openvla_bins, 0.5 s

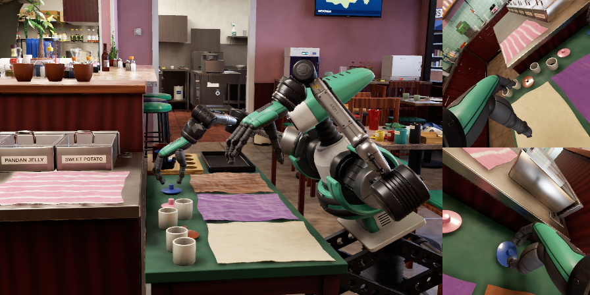R -157 100 1585, 0 99 16, -100 0 -3, 35, tips 15 22 125, 23 71 125, 6 72 125, -10 40 66, -21 39 60. L 80 24 1181, -2 98 18, 99 -1 14, 96, tips 15 12 123, 21 -106 124, 4 -106 125, -13 -107 122, -28 -104 102. Base. Camera 432, 2 -98 -18

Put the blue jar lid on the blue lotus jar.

128 139 130 128 128 128 92 128 128 128 128 128 128 128 128 128 128 128 128 128 128 128 128 128 128 128 128 128 255 128 128 128 128 128 128 128 128 128 128 128 128 128 128 128 128 128 128
